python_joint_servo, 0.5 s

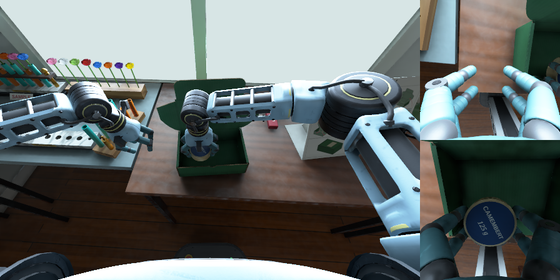R joints 91 9 -105 90 -96 74 -11, 449 36 115, 12 0 -99, 6 -100 0, 63, tips 19 -39 131, 19 40 131, -19 40 131, -19 -40 131. L joints 92 68 -100 122 -98 70 -31, 441 229 156, 18 -13 -98, 6 -99 14, 40, tips 18 28 131, 19 -28 131, -19 -28 131, -19 28 131. Torso joints 727. Base. Head 0 54. Camera 127 2 618, 59 0 -81, 0 -100 0
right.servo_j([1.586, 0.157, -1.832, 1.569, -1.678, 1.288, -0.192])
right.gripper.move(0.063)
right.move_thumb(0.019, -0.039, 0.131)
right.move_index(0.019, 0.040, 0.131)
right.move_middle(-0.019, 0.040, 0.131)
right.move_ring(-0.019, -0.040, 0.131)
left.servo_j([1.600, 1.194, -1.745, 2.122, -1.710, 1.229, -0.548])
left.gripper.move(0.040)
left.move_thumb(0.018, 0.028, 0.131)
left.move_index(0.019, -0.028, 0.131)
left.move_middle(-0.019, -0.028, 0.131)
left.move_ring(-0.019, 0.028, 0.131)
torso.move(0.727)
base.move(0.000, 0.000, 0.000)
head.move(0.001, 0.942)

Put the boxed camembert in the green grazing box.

right.servo_j([1.432, 0.101, -1.938, 1.443, -1.798, 1.152, -0.194])
right.gripper.move(0.048)
right.move_thumb(0.019, -0.030, 0.130)
right.move_index(0.019, 0.026, 0.130)
right.move_middle(-0.019, 0.026, 0.130)
right.move_ring(-0.019, -0.026, 0.130)
left.servo_j([1.600, 1.195, -1.745, 2.123, -1.710, 1.230, -0.548])
left.move_index(0.019, -0.029, 0.131)
left.move_ring(-0.019, 0.029, 0.131)
